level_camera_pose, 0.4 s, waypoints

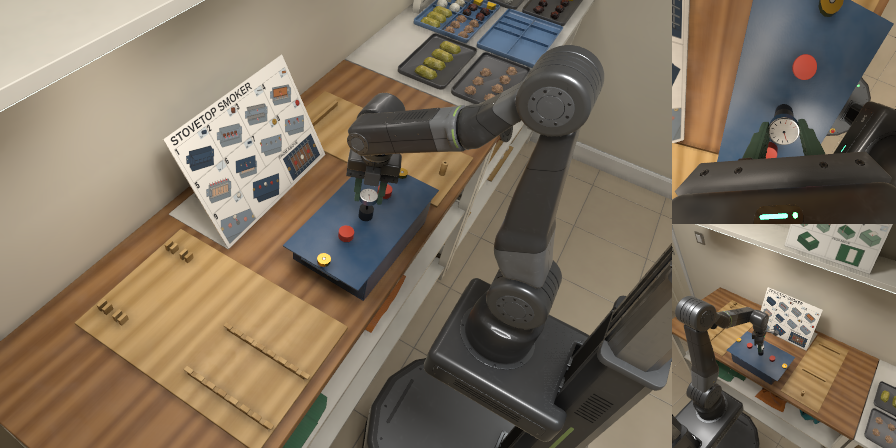R 135 880 859, 0 100 0, 99 0 -14, 40. Base. Camera 1036, 5 75 66, 100 -7 0
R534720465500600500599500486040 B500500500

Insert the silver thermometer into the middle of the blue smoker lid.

R534725465500600500599500486030
